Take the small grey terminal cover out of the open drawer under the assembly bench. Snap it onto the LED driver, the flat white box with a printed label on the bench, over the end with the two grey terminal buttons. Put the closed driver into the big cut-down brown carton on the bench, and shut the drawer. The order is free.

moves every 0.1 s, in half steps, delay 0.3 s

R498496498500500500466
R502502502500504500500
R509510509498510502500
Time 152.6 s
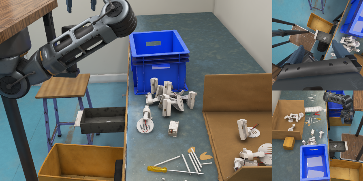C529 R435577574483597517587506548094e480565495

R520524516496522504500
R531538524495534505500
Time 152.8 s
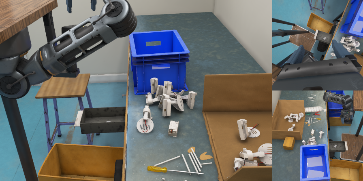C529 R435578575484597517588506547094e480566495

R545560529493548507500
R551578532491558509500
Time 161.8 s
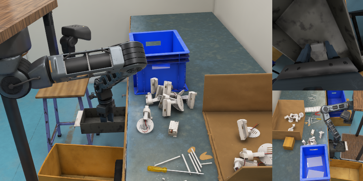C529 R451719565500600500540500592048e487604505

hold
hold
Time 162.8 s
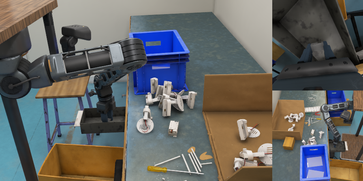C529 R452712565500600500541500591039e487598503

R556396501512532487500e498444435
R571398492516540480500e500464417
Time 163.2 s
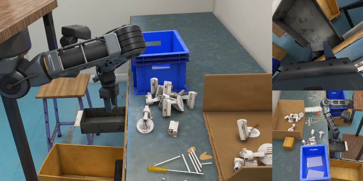C529 R461691566506600505556492583039e487584493

R602422472531546473500e494502395
R605434464531546477500e492514394
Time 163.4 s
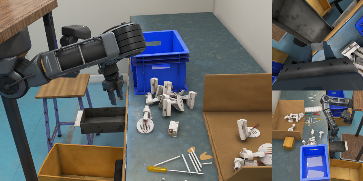C529 R470681565516598511567481572039e487581483

R606446456526546487500
R607458446520546498500
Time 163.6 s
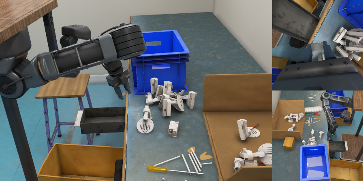C529 R481672562528594518576467556039e486580472

R606472438515544510500
R603488432508544521500
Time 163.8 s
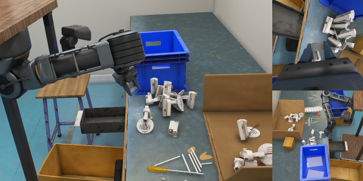C529 R492666557536591522582458539039e485581461

R595502429498546530500
R586516424494546536500
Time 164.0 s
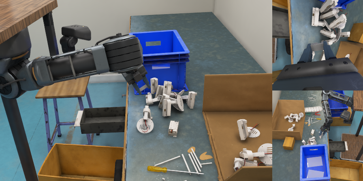C529 R504663551536591521589459522039e483582453

R574528422490544537500
R562544421488544535500
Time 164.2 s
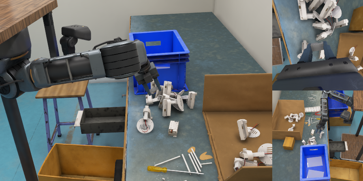C529 R515664543529594516595470506039e482584449

R545556427489538529500
R530562437491530521500
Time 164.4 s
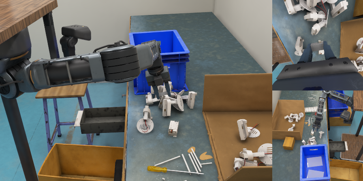C529 R524667535517598508598484491039e482587448

R514560447492524513500
R502550462495516507500
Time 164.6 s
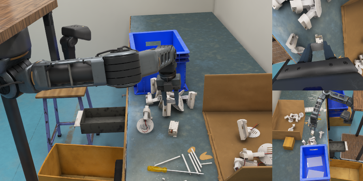C529 R529673527506600503597494477039e484592448

R497540473498508502500
R494526485
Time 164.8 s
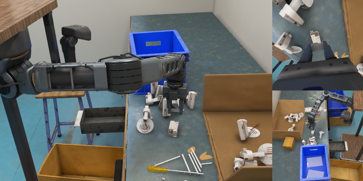C529 R531680521500600499595499468039e484596448

R493514493500500500500
hold
